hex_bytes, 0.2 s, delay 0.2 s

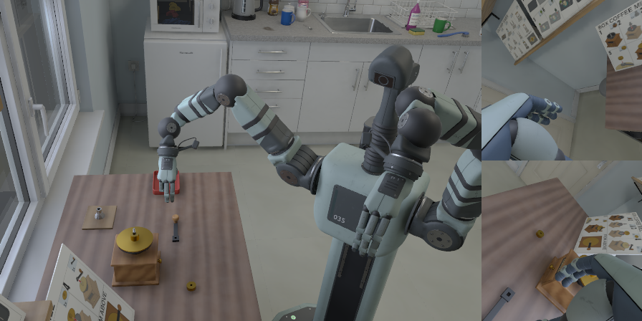R -164 850 1111, 0 100 4, 2 4 -100, 53, tips 12 5 104, 20 70 105, 5 73 105, -9 34 56. L 264 518 592, 0 100 0, 57 0 82, 81, tips 13 10 103, 18 -89 104, 3 -89 105, -11 -90 102. Base. Camera 1023, 4 54 84, 100 -7 0

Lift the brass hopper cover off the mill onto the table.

754A057A87F27FE9C77D080680A8018007F07FF8007EB8018018047F0800800800800800800000800800800800800800800800800800800800800800800
